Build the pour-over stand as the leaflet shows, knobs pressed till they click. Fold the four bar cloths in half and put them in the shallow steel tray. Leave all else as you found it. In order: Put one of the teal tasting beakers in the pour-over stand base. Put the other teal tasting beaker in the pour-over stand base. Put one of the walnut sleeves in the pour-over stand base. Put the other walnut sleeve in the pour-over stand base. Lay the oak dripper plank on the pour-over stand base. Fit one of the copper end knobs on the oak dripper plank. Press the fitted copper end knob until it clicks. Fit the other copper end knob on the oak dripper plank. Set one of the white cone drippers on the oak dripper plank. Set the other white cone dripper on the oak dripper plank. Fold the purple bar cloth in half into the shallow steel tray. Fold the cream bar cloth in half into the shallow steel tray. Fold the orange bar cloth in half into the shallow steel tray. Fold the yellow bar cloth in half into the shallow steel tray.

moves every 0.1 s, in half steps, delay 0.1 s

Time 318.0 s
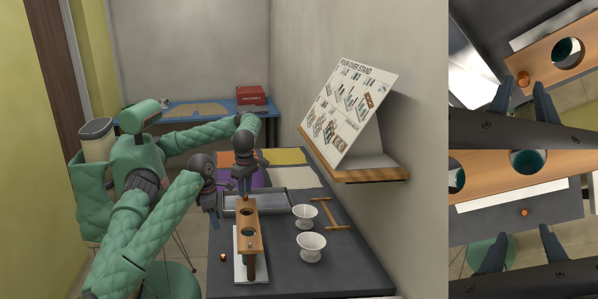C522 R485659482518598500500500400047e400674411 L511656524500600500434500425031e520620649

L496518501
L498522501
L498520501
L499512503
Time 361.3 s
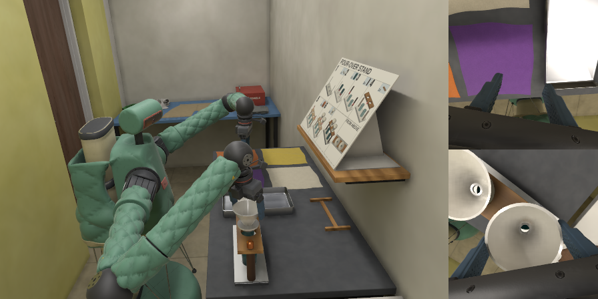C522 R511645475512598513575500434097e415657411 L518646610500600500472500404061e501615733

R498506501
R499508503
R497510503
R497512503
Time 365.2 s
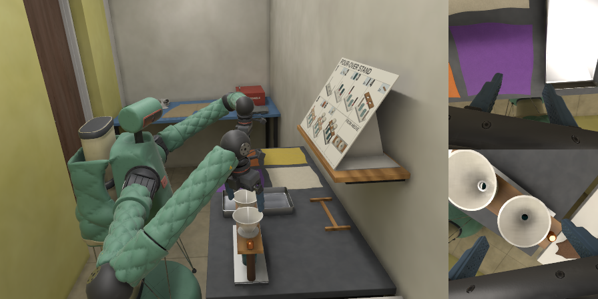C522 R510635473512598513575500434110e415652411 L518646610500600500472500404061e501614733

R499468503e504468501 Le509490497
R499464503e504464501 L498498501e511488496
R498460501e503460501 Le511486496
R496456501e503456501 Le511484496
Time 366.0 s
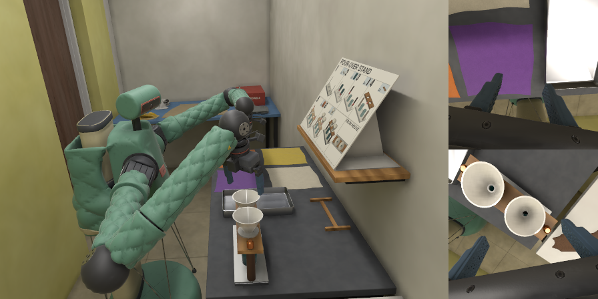C522 R510620473512598513575500434110e415638411 L517646610500600500472500404061e503607735

R497450503e504452501 Le509484497
R497452503e504454501 Le509486497
R497454503e504454501 Le509486497
R496456501e504456501 Le509486497
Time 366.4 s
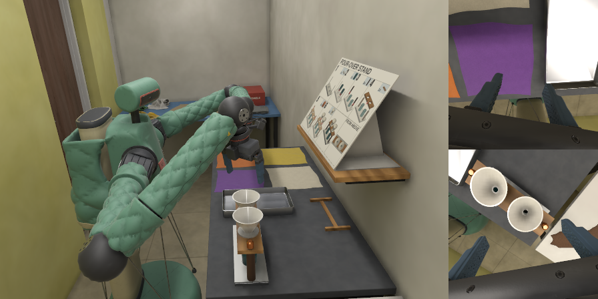C522 R510610473512598513575500434110e416628411 L517646610500600500472500404061e504603735

R496456501e503456501 Le509484497
R497462503e502458499 Le509484497
R499466503e502462499 L496496501e509484495
R499470503e503468501 Le509490495
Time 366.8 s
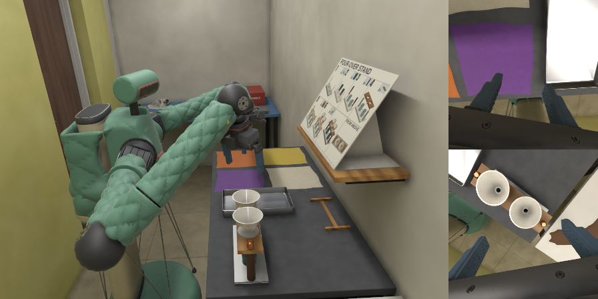C522 R510602473512598513575500434110e415620411 L517646610500600500472500404061e505599736

R496474501e503474501 Le507496496
R497478503e504478501 L499496503
R497484503e504484501 L499494503
hold
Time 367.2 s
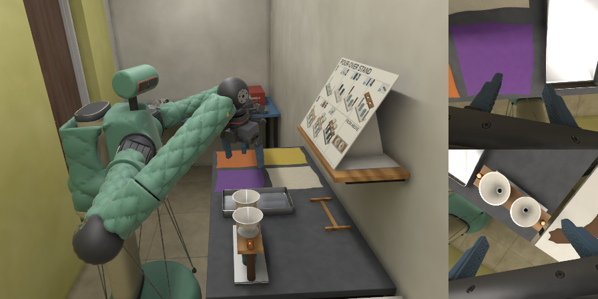C522 R510598473512598513575500434110e415615411 L517646610500600500472500404061e505596736

hold
hold
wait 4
R498494501
R498494501500502500500
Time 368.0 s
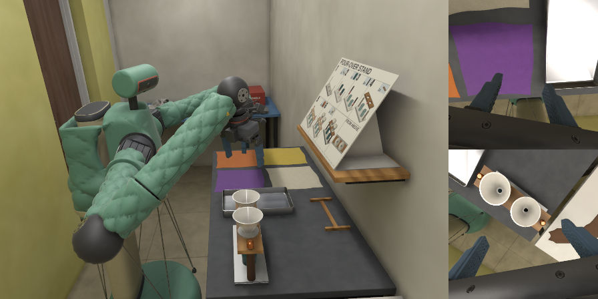C522 R510598473512598513575500434110e415615411 L517646610500600500472500404061e505596736

hold
R496496501499502498500
R496496499499504498500
R496494499
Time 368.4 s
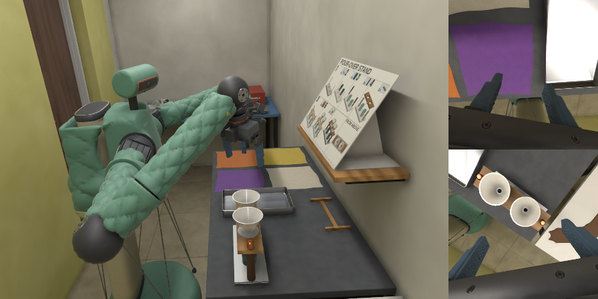C522 R510598473512598513574500433110e415615411 L517646610500600500472500404061e505596736

R496494499500504500500
R496494501501504497500
R497494499501506497500
R497494499499506498500
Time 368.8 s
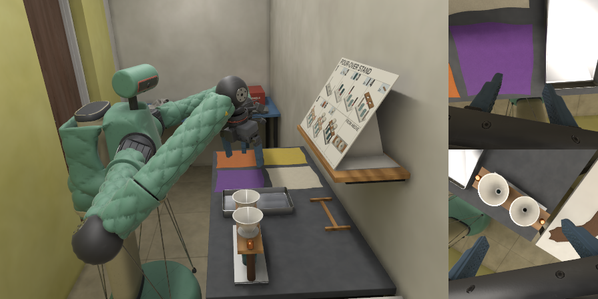C522 R509597473513598513572499431110e415615411 L517646610500600500472500404061e505596736

R497494499499506498500
R496494499501506497500
R496494499501508497500
R496494499501508497500
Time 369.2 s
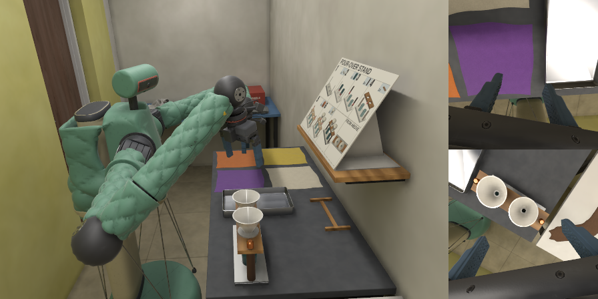C522 R509597472515598513569499428110e414616411 L517646610500600500472500404061e505596736

R497494499499508498500
R497494497501508497500
R497492499501508497500
R497492499501508497500
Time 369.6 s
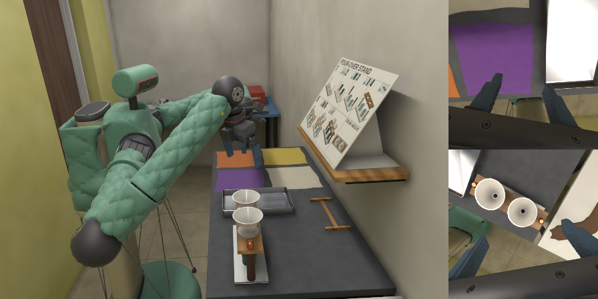C522 R509596471517598512565498424110e414617411 L517646610500600500472500404061e505596736

R497494499501510497500
R497494497501510497500e504510501 Le505504496
R497494497501510497500
R497492499501510496500
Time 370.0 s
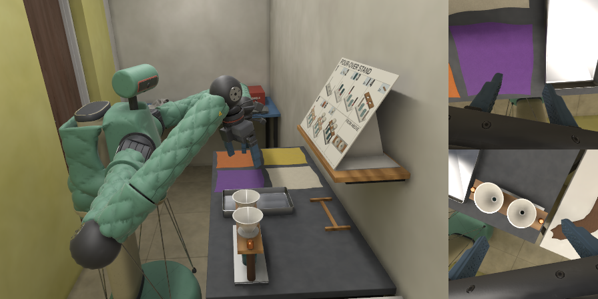C522 R509596470520597512560498420110e413618411 L517646610500600500472500404061e505596736

R497492499503514495500
R497492499503512495500
R497494499501512497500
R500492500501512497500e507506502 Le504506494
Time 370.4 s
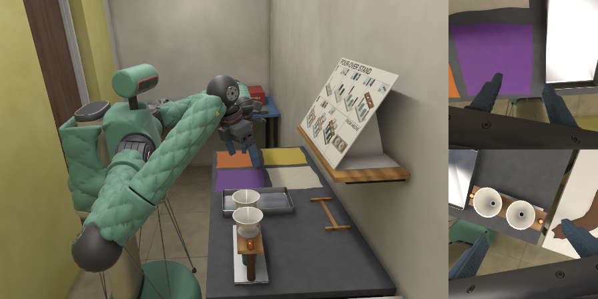C522 R509595469524596512553498415110e414621411 L517646610500600500472500404061e505596736

R501492502503512495500
R500490500503512495500
R500490500503512495500
R501492502503512497500e506506500
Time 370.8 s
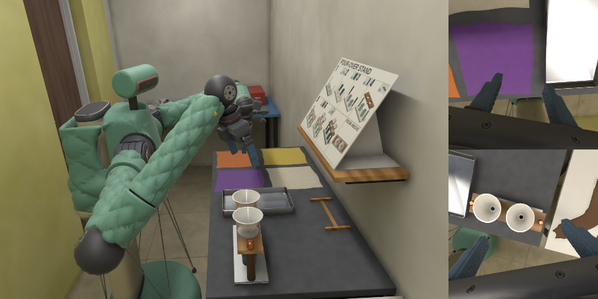C522 R510594469527596511546498411110e415623411 L517646610500600500472500404061e505596736

R501492504503512495500e513510502
R501490504503512495500
R501490504504512494500
R501490504505512496500e506508500
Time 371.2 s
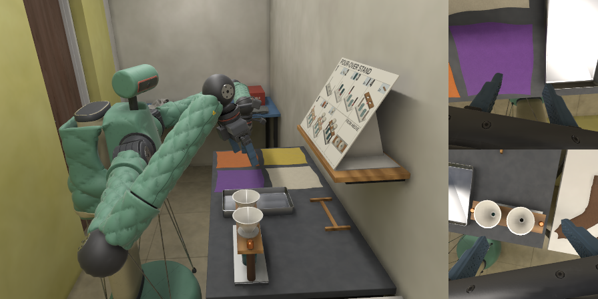C522 R511593469531594511538498407110e416625411 L517646610500600500472500404061e505596736

R501490504504512494500e511508503
R504488505503512495500e513504502
R504490507503512495500e511508501
R504486507504512494500e513506502
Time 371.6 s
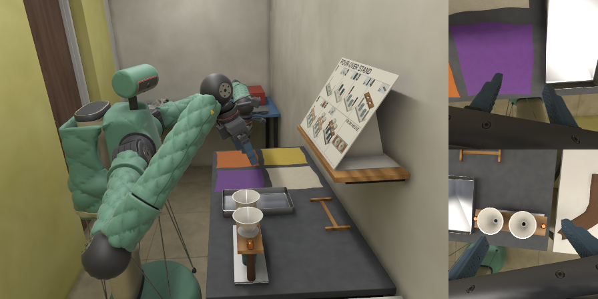C522 R512592469535593511530500405110e418627411 L517646610500600500472500404061e505596736

R503488508504512494500e511504503
R503486508504512494500e511500503
R503486509504512494500e518502504
R506486511504512494500e518506503
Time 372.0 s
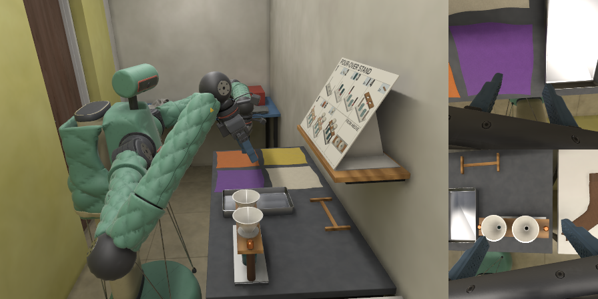C522 R513590470539591510521502402110e421629412 L517646610500600500472500404061e505595736

R506484513504512494500e518502503
R506482513504512494500e518502503
R504482513504512494500e518502503
R505484515504510494500e520504504
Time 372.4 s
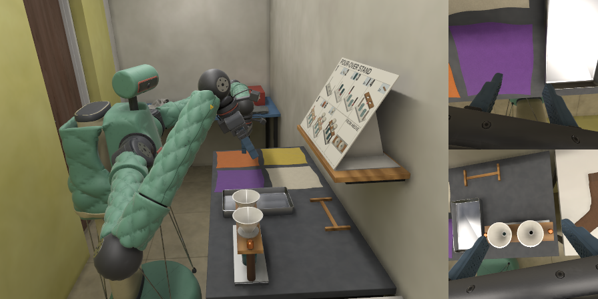C522 R515587472544589510512505401110e425629413 L517646610500600500472500404061e505596736

R507486521504510494500e520500504
R508486525506508494500e523504505
R508492531507506496500e530508507
R510496537506504498500e532508506
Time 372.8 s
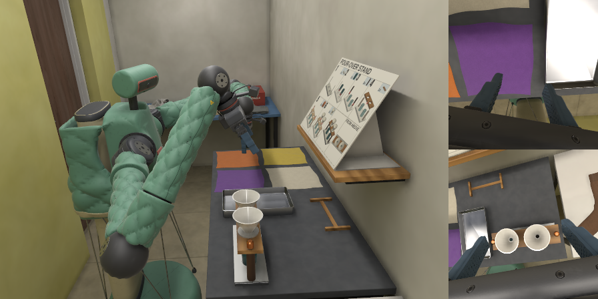C522 R517585476548587509505508400110e429629413 L517646610500600500472500404061e505596736

R511500545506502500500e537504509
R510504556507498502500e537502509
R511510564507496502500e539506510
R511512570507494502500e542506511
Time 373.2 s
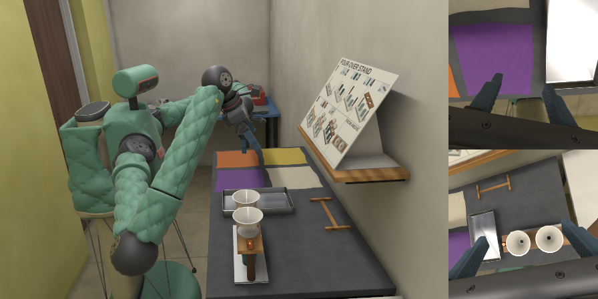C522 R519585485548587513504513401110e435629415 L517646610500600500472500404061e505596736

R507516573508494504500e540502512
R504516577508492506500e540500512
R502514577506492506500e540494512
R500516576504492507500e540494512
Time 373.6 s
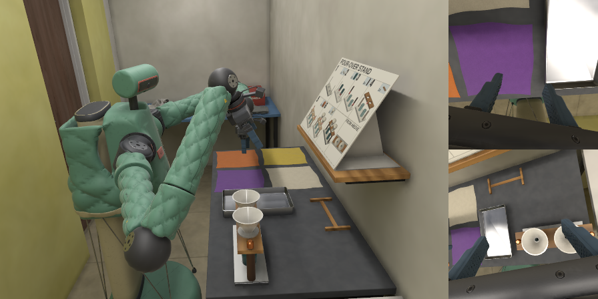C522 R522589499545587519508518402110e443628417 L517646610500600500472500404061e505596736

R496514577504492507500e540490514
R494514578504492507500e538488513
R491514575504494507500e536486513
R490514573503494508500e539484515
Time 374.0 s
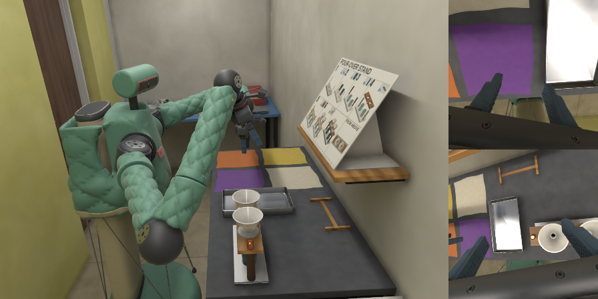C522 R522593515539589524512521403110e451625420 L518646610500600500472500404061e505595736

R487512570502494506500e537482515
R485514570502494506500e533478517 Le504504494
R482516567501494508500e532478515 Le504508494
R481514563499494509500e533474517
